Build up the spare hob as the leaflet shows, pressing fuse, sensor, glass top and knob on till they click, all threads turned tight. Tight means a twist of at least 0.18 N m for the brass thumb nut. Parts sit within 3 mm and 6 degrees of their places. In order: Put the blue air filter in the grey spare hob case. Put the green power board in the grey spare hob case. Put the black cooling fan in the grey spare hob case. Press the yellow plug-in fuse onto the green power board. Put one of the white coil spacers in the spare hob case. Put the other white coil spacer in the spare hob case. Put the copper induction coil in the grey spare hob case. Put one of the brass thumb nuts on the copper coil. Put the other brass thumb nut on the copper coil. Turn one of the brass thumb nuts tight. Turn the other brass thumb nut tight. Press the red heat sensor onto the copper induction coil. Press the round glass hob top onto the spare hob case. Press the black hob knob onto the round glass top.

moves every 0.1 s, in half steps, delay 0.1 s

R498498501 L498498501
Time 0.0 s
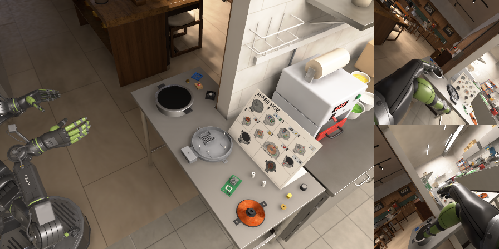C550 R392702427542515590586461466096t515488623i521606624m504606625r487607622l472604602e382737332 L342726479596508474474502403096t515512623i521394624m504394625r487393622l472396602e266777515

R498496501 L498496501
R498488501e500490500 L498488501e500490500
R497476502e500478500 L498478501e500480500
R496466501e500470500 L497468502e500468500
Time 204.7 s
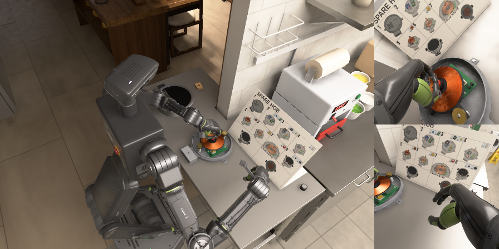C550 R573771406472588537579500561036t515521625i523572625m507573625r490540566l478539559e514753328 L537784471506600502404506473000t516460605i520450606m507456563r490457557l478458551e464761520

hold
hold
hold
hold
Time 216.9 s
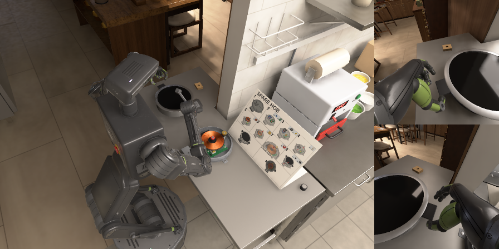C550 R508781519471588536578500562060t515509625i524584625m507584625r490540566l478539559e519769416 L463780578529588463421500438044t515493618i515411620m506457582r490460566l479461559e382757525

Lt498515503i506487502m501443535
Lt501509500i505494500m502454515
Lt501505499m501472502
Li502500500
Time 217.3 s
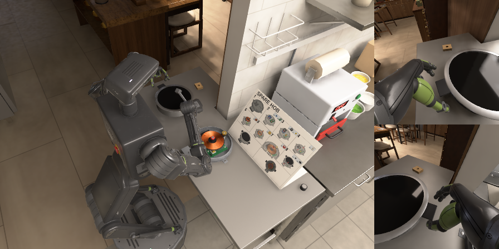C550 R508781519471588536578500562060t515509625i524584625m507584625r490540566l478539559e519769416 L463780578529588463421500438096t515510623i522394624m506400626r490460566l479461559e382757525

hold
hold
hold
hold
hold
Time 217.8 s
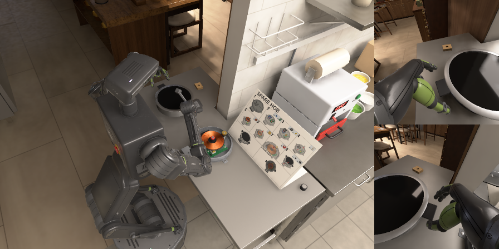C550 R508781519471588536578500562060t515509625i524584625m507584625r490540566l478539559e519769416 L463780578529588463421500438096t515512623i524396625m506394625r490460566l479461559e382757525

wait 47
R496510501e500500500 L501508494t500482502i500512501m500512500
R492520503501502502500e503498500 L501518492
R494524505e504498499 L503522490t500485501i500511500m500512500
R495520504e507496500 L504520492t500496500i500508499m500512500
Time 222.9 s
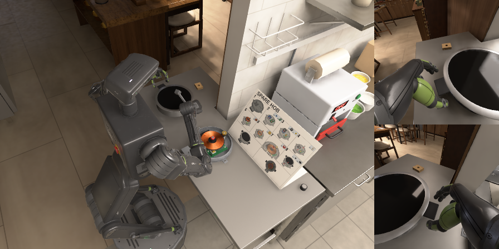C550 R507785520471588537579500561060t515509625i524584625m507584625r490540566l478539559e519768416 L463783577529588463421500438073t515495625i523408626m506406625r490460566l479461559e382759524

R497516502e508494501 L502516493t500495500i500508499m500510500
R497510500e508492501 L501510494t500492500i500499500m500501500
R499506498e506494501 Lt500496500i500502500m500502500
L500500497t501496500i500504500m500504500
